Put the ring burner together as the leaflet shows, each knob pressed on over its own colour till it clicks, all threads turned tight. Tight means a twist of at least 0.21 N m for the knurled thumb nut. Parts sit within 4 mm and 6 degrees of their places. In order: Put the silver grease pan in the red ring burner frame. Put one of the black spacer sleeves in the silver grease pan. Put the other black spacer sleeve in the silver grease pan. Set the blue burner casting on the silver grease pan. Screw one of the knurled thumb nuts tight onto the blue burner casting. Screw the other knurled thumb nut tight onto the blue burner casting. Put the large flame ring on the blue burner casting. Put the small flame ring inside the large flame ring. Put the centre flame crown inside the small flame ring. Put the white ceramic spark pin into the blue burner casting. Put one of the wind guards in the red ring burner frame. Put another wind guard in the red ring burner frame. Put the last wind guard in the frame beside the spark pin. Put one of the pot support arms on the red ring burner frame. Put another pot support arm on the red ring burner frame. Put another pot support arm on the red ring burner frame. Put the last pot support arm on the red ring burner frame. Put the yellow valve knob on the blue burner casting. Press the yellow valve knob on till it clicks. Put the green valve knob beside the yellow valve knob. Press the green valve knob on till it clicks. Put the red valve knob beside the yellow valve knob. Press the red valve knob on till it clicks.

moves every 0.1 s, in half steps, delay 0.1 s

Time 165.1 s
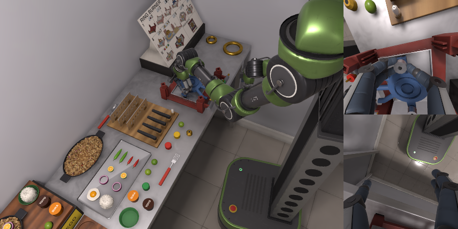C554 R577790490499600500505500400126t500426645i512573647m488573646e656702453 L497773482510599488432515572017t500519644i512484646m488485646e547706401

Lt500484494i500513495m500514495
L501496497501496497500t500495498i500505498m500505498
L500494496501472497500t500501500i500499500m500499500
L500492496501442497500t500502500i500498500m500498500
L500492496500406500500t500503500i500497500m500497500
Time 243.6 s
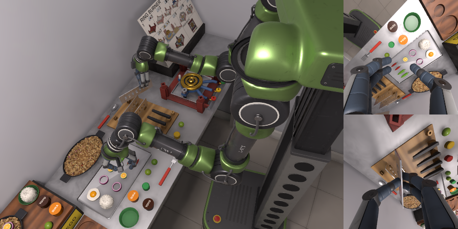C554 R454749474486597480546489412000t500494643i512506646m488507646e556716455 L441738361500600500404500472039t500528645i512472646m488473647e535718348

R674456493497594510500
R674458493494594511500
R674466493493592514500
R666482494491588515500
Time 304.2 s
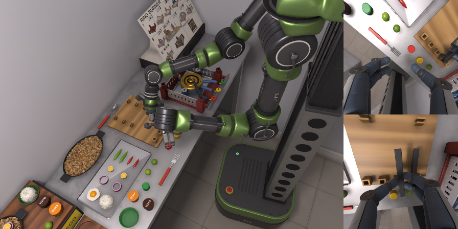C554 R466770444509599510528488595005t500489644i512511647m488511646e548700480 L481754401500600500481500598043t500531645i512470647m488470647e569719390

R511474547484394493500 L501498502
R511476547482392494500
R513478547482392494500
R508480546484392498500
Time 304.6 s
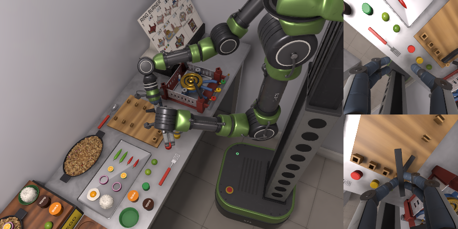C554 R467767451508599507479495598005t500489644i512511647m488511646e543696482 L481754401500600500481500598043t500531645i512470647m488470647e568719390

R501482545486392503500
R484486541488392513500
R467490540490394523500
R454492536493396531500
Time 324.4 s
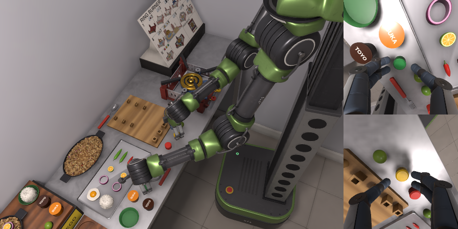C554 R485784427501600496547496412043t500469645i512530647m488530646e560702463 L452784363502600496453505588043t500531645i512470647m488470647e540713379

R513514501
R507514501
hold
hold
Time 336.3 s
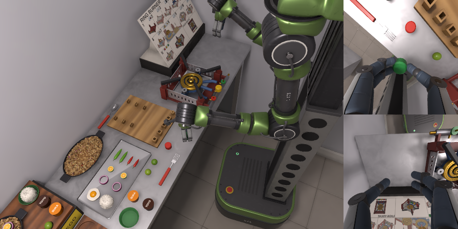C554 R546739550497600503458501409044t500468645i512530646m488530647e608718492 L503767417500600494486506599023t500520645i512482646m488479647e589716386

L603478635502524499500
L597478637502524499500
L591478642504524498500
L587478648504524498500
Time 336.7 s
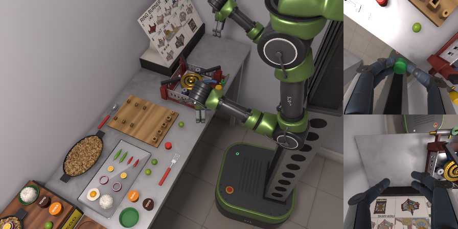C554 R546739549497600503458501409044t500468645i512530646m488530647e608718491 L518763439500600494500506600023t500520645i512482646m488479647e589715376

L584478651502524499500
L582478652502524499500
L581476655502522499500
L581476655502522499500
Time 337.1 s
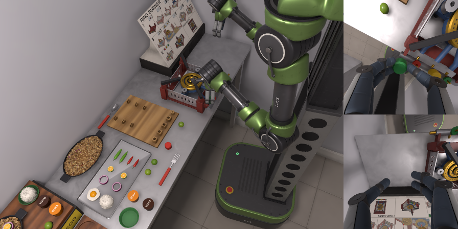C554 R546739549497600503458501409044t500468645i512530646m488530647e608718491 L531760462499600494512506599023t500520645i512482646m488479647e577718378

L581476655502524499500
L581482649502524499500
L571510631502520499500
L556538605502516499500
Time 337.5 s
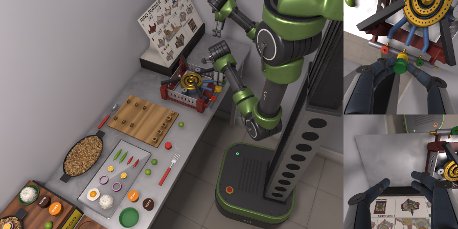C554 R546739550497600503458501409044t500468645i512530646m488530647e608718491 L543757485498600494525506597023t500520645i512482646m488479647e568719392

L536548567
L519542535i500508498m500513496
L507528512
hold
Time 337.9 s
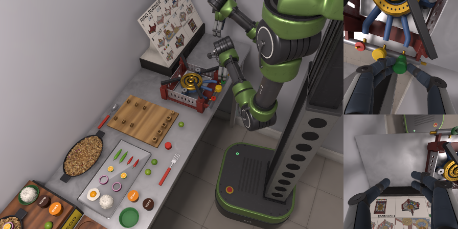C554 R546739550497600503458501409044t500468645i512530646m488530647e608718491 L547764494498600494529506596023t500520645i512482646m488479647e567718398

hold
hold
hold
hold
hold
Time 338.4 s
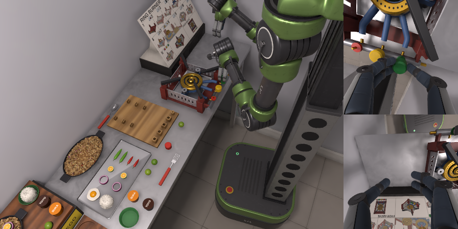C554 R546739550497600503458501409044t500468645i512530646m488530647e608718491 L547765494498600495529506596023t500520645i512482646m488479647e567718398

hold
R502498495 L500498496
hold
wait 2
R501498497
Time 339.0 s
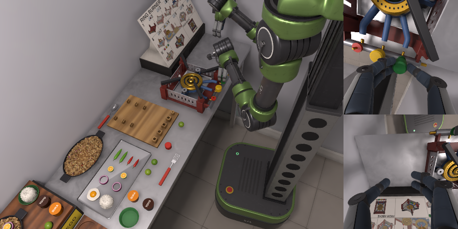C554 R546739549497600503458501409044t500468645i512530646m488530647e608718491 L547765494498600495529506596023t500520645i512482646m488479647e567718398

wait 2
L502498499497500499500
L503498501496500495500
L503500501494500496500
L503504501496500495500
L502510499
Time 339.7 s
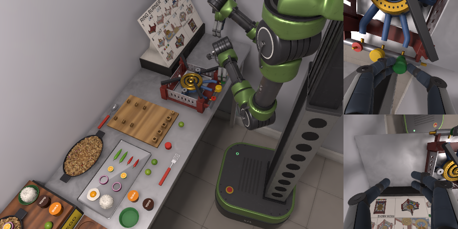C554 R546739549497600503458501409044t500468645i512530646m488530647e608718491 L547765494500600492529507595023t500520645i512482646m488479647e566718400

L501516497t500489497m500514495
L501520497
L501522497
hold
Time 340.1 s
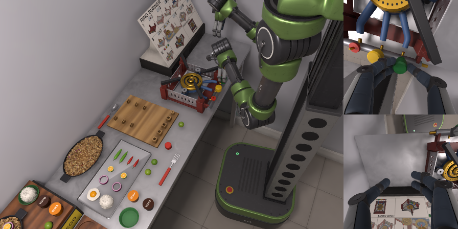C554 R546739549496600503458501409044t500468645i512530646m488530647e608718491 L547768494501600492529508595023t500521645i512482646m488479646e566718400

hold
hold
hold
Lt500494498i500503499m500507498
L501500497500502500500t500499500i500501500m500501500
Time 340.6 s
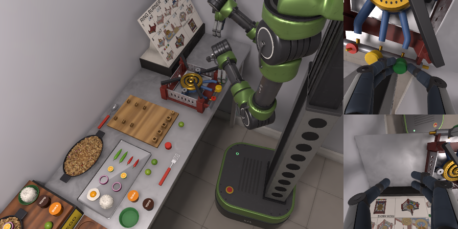C554 R546739549497600503458501409044t500468645i512530646m488530647e608718491 L547769494501600492529507595023t500521645i512482646m488479646e566718400

L501492497t500502500i500498500m500498500
L503482497500500500500t500503500i500497500m500497500
L506474498503498503500t500504500i500496500m500496500
L507470497507498506500i500496500m500496500
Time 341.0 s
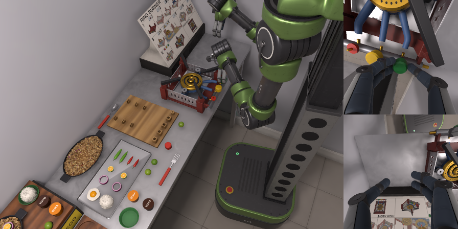C554 R546739549497600503458501409044t500468645i512530646m488530647e608718491 L547768494501600492530508595027t500523646i512480646m488477646e566718400

L506476498507500506500t500503500i500496500m500498500
Li500497500
Li500497500
hold
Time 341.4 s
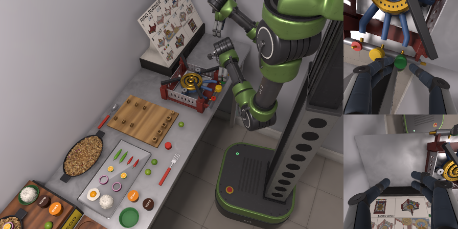C554 R546739549496600503458501409044t500468645i512530646m488530647e608718491 L548765494498600495529505596035t500527646i512476646m488474647e567718398

hold
Lt500491500i500509500m500508500
L500498500t500488500i500512500m500512500
Lt500488500i500512500m500512500
Lt500496499i500503499m500503499
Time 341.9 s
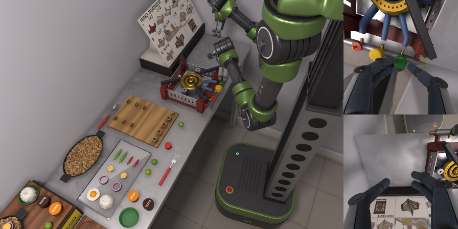C554 R546739549497600503458501409044t500468645i512530646m488530647e608718491 L547764495498600495529505596024t500521646i512480647m488479647e567718398

Lt500483493i500513495m500513495
Lt500497499i500502499m500502499
Lt500484493i500513496m500513496
Lt500505504i500497503m500497503
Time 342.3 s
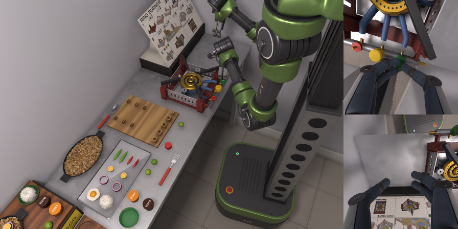C554 R546739549497600503458501409044t500468645i512530646m488530647e608718491 L547764495498600495529505596001t500508642i512490644m488490644e567718398

Lt500496499i500503500m500503500
Lt500486493i500512495m500512495
Lt500505502i500498501m500498501
hold
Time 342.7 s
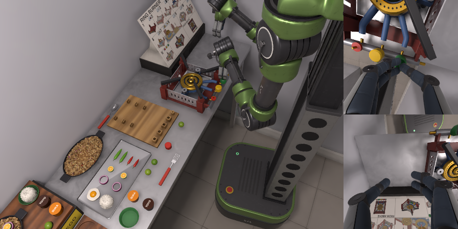C554 R546739549497600503458501409044t500468645i512530646m488530647e608718491 L547764495498600495529505596000t500503642i512494644m488494644e567718398

L504504498
L504512498
L501520497
L501526497
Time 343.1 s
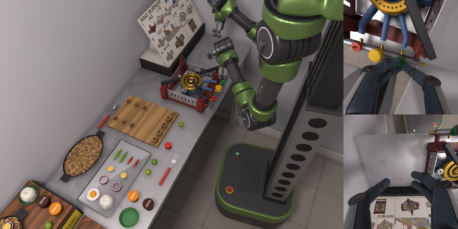C554 R546739549497600503458501409044t500468645i512530646m488530647e608718491 L547765495498600495529505596005t500512645i512490646m488490646e567718398

L501530497
L501536497i500499501m500499501
L501540497t500497499i500501500m500500501
L501542497t500496498i500503500m500502500
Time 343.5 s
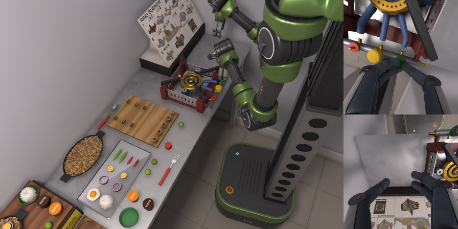C554 R546739549496600503458501409044t500468645i512530646m488530647e608718491 L547766495498600496529505596005t500511645i512489645m488489645e567718398

Li500503500
L500542496t500496499
hold
L499502503500500500500
R497502503
hold
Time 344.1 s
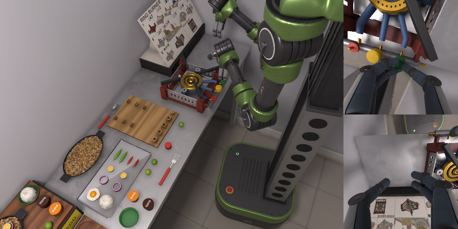C554 R546739549496600503458501409044t500468645i512530646m488530647e608718491 L547766495498600495529505596005t500511644i512488645m488488645e567718399

hold
R502498499
L501500497
hold
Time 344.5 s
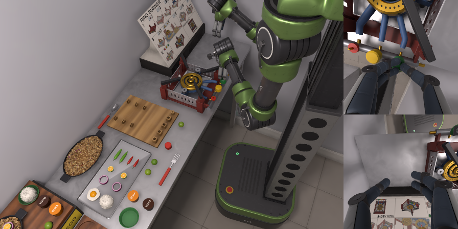C554 R546739549497600503458501409044t500468645i512530646m488530647e608718492 L547766496498600495529505596000t500508644i512491645m488490645e567718399

L501498497
hold
hold
hold
Lt500505502i500497502m500498502
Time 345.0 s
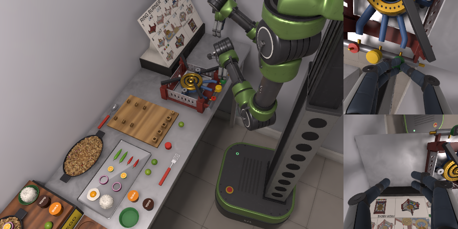C554 R546739549497600503458501409044t500468645i512530646m488530647e608718491 L547766496498600496529505596000t500507644i512492645m488491645e567718398

L503498497t500509502i500493502m500494502
L505492496499500498500t500517501i500485501m500486501
L508482492t500520500i500479500m500477500
L505466485499498498500
L500456470499496498500t500509500i500490500m500490500
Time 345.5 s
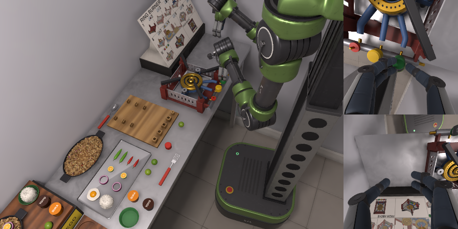C554 R546739549497600503458501409044t500468645i512530646m488530647e608718491 L548764495499600495529505596032t500525645i512476647m488476647e567718398

L492470428499490498500
L485490385500486500500
L480512352500482500500m500501500
L477522339500480500500
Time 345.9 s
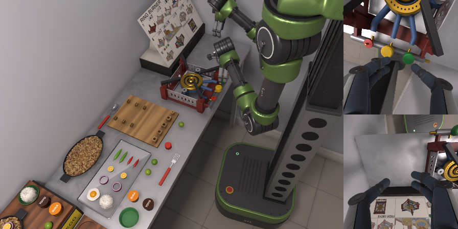C554 R546740550496600502458501409044t500468645i512530646m488530647e608718491 L546760484500600495524505597044t500531645i512470646m488469646e571718386

L469526335500478500500
L455528339498478501500
L438530348498478501500
L421530360498478501500
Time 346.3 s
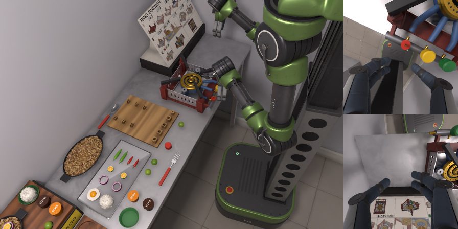C554 R546739549497600503458501409044t500468645i512530646m488530647e608718491 L542764461500600496514504599044t500531645i512470646m488470646e579716370

L401532374499478503500
L385532387499478503500
L369532402499478503500
L358530413498478501500
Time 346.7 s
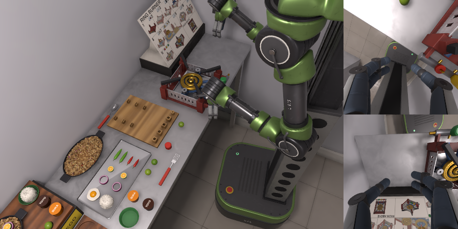C554 R546739549496600503458501409044t500468645i512530646m488530647e608718491 L525769438501600496500504600044t500531645i512470646m488470646e594714373

L350528419498480501500
L347528422498480501500
L346528420499480503500
L348530424499480503500
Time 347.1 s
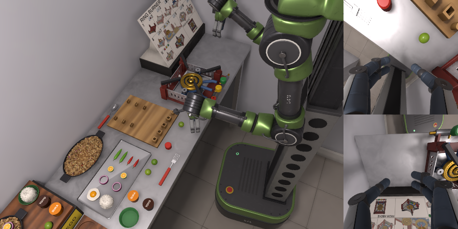C554 R546739549496600503458501409044t500468645i512530646m488530647e608718491 L502774425502600496489504599044t500531645i512470646m488470646e584717386

L358536429496482502500
L376544436496484502500
L415544455
L454536473499494503500
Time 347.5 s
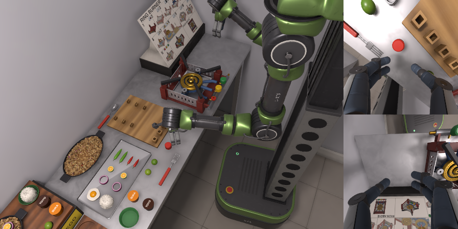C554 R546739549497600503458501409044t500468645i512530646m488530647e608718491 L483779416502600495480505598044t500531645i512470646m488470646e571719390

L483522490
hold
hold
hold
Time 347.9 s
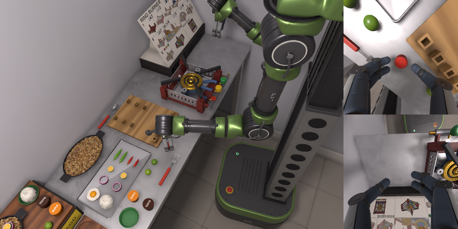C554 R546739549496600503458501409044t500468645i512530646m488530647e609718491 L477784412501600495477505597044t500531645i512470646m488470646e566719390

L500500500
hold
hold
hold
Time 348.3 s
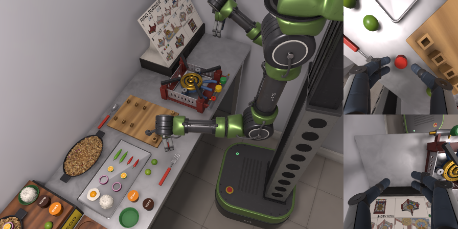C554 R546739549497600503458501409044t500468645i512530646m488530647e608718491 L477784412501600495477505597044t500531645i512470646m488470646e565719390

L502506499t500495500i500505500m500505500
L503514501
L501522502m500505500
L501526502t500496500i500505500m500505500
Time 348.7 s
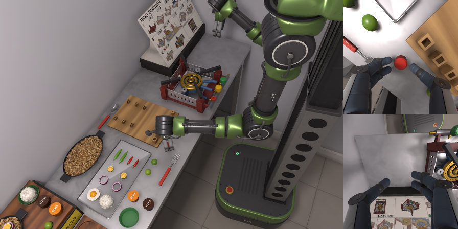C554 R546739549497600503458501409044t500468645i512530646m488530647e608718491 L477786413501600495477505597035t500526645i512474646m488474646e565719390

Lt500496500i500505500m500505500
L502510499t500496500m500505500
Lt500496500i500505500m500505500
Lt500496500i500505500m500505500
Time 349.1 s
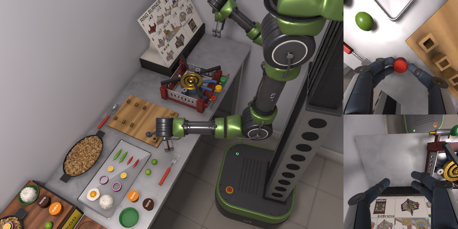C554 R546739549497600503458501409044t500468645i512530646m488530647e608718491 L476789413501600495477505597027t500523645i512478646m488478647e565718390

Lt500501500i500505500m500499500
Lt500496499i500502499m500503499
Lt500491497i500505498m500507498
L502498499t500490497
L502482499i500506498
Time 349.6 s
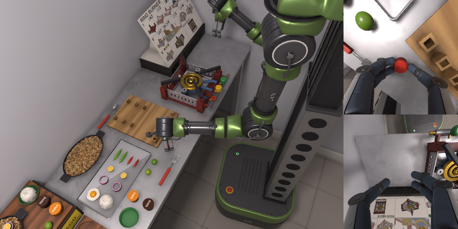C554 R546739549497600503458501409044t500468645i512530646m488530647e608718491 L477789413501600495477505597024t500522645i512480646m488480646e565718390

L505460502t500491497m500507498
L525430514500502500500i500507498
L553410530500504500500
L588414550500508500500
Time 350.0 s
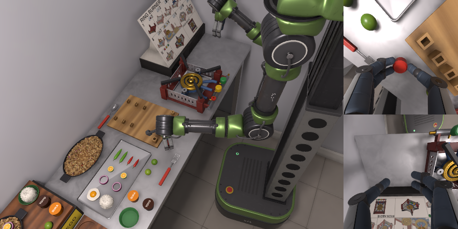C554 R546739549497600503458501409044t500468645i512530646m488530647e608718491 L478782414501600495478505597024t500521645i512480646m488480647e568719390

L616428567500512500500t500490497i500508497m500508497
L634442579500514500500t500489497i500509497m500509497
L641450585500516500500t500488496i500510497m500510497
L639454590501516497500
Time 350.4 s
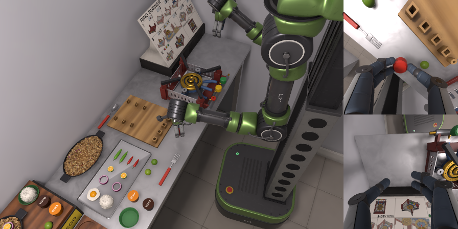C554 R546739549497600503458501409044t500468645i512530646m488530647e608718491 L496770425500600494484506599024t500521645i512481646m488480646e583717385

L634456599501516497500
L623456610501516497500
L614456620502516499500
L602456631502516499500
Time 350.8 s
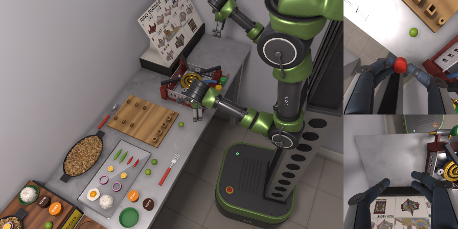C554 R546739549497600503458501409044t500468645i512530646m488530647e608718491 L516763441500600494493506600023t500521645i512481646m488480646e586716376

L593462637504516498500
L576492627504514498500
L561524607502510499500
L542540569502506499500
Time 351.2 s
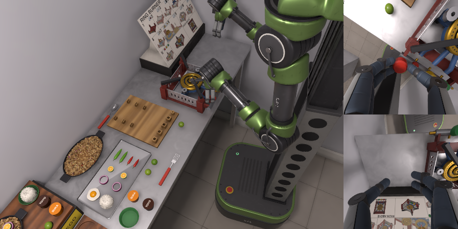C554 R546739549497600503458501409044t500468645i512530646m488530647e608718491 L529759461500600494501506600023t500521645i512481646m488480646e577717377

L522538538
L510526513502502499500
hold
hold
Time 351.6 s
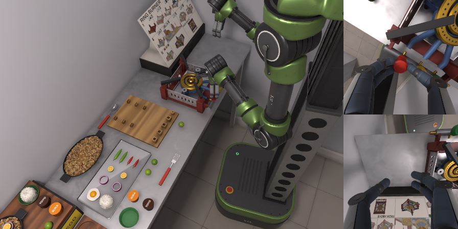C554 R546739549497600503458501409044t500468645i512530646m488530647e608718491 L533764468500600494503506600023t500521645i512481646m488480646e575718379

hold
hold
L503500501499500498500
L503502501
L503508501
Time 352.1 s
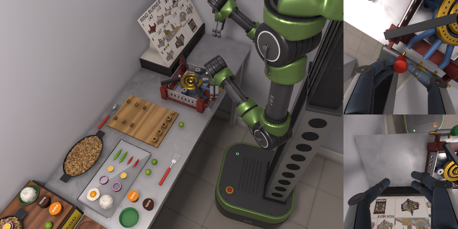C554 R546739549497600503458501409044t500468645i512530646m488530647e608718491 L533765468500600494503506600023t500521645i512481646m488480646e575718379

L502514499499500498500
L502520499
L502522499
L502516499
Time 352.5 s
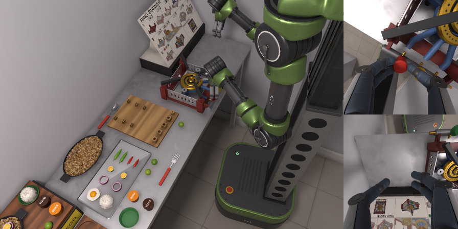C554 R546739549497600503458501409044t500468645i512530646m488530647e608718491 L533768468501600494503506600023t500521645i512481646m488480646e575718379

hold
hold
hold
Lt500494499i500505499m500505499
L502500499t500500501i500501500m500501500
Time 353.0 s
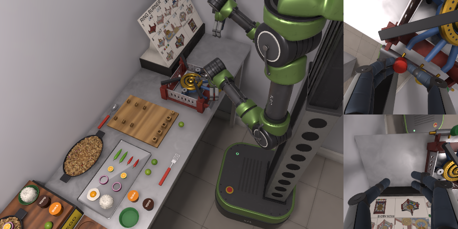C554 R546739549497600503458501409044t500468645i512530646m488530647e608718491 L533769468501600494503506600024t500521645i512480647m488480647e575718379

L502492499t500502500i500499500m500499500
L502482499t500503500i500497500m500497500
L503474501501500502500t500503500i500496500m500496500
L503470501t500503500
L503478501502500504500i500497500m500497500
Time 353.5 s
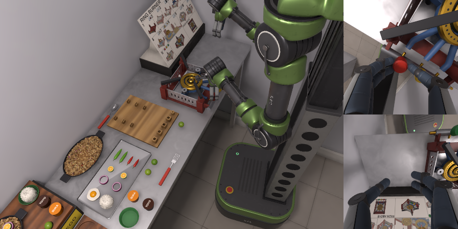C554 R546739549497600503458501409044t500468645i512530646m488530647e608718491 L533767468501600494503506600029t500524645i512478647m488477647e575718379

L502486499i500498500
Lt500501500
Lt500501500i500499500
hold
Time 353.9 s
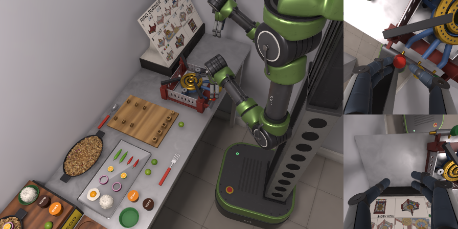C554 R546739549497600503458501409044t500468645i512530646m488530647e608718491 L533764468500600495503505600035t500526645i512475647m488474647e575718379

hold
L501500497t500492500i500509500m500509500
Lt500488500i500512500m500513500
Lt500488500i500513500m500513500
Lt500496499i500504499m500504499
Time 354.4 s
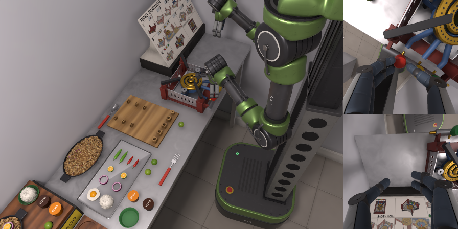C554 R546739549497600503458501409044t500468645i512530646m488530647e608718491 L533764468500600495503505600016t500517645i512484647m488484647e575718379

Lt500483493i500514495m500514495
Lt500496499i500504499m500504499
Lt500484493i500514495m500514495
Lt500505503i500497502m500497502
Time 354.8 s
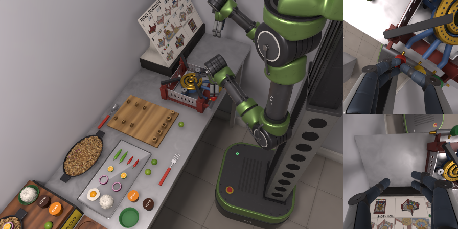C554 R546739549497600503458501409044t500468645i512530646m488530647e608718491 L533764468500600495503505600000t500508642i512492645m488492645e575718379

Lt500496499i500504499m500504499
Lt500507504i500494503m500494503
Lt500505503
hold
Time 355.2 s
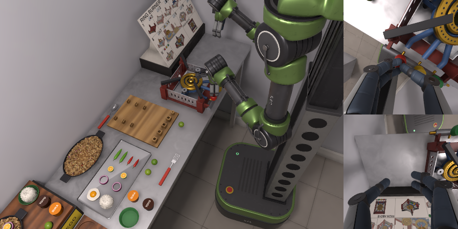C554 R546739549497600503458501409044t500468645i512530646m488530647e608718491 L533764468500600495503505600001t500509644i512491646m488492646e575718379

L501504497
L501512497
L501520497
L502526499
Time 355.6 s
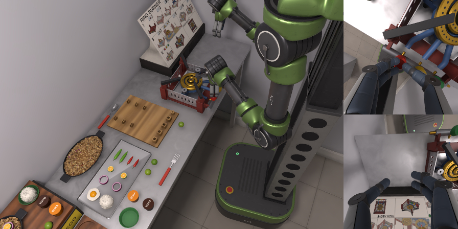C554 R546739549497600503458501409044t500468645i512530646m488530647e608718491 L533765468500600495503505600005t500512646i512489646m488490646e575718379

L502532499
L502538499
L501542497499500498500
L501544497
